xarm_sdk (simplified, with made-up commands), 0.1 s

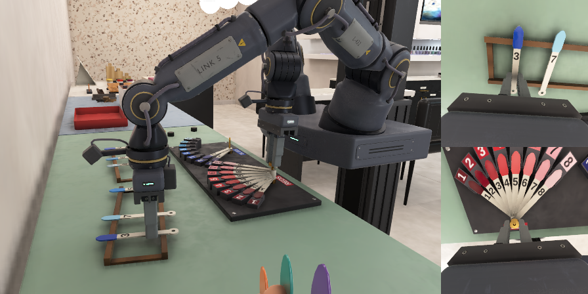R 286 136 71, 5 0 -100, 1 -100 0, 18. L 616 287 26, 0 0 -100, -17 -98 0, 12. Base. Camera 701 832 330, -35 -90 -27, -93 36 1
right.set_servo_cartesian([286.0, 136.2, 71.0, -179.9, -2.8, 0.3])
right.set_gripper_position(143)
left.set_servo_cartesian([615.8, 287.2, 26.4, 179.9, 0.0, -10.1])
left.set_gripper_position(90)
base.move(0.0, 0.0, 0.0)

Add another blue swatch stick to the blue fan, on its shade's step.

right.set_servo_cartesian([285.5, 136.0, 65.2, -179.8, -2.7, 0.3])
right.set_gripper_position(0)
left.set_servo_cartesian([615.9, 287.3, 26.4, 179.9, 0.0, -10.1])
left.set_gripper_position(0)
base.move(0.0, -0.1, 0.0)
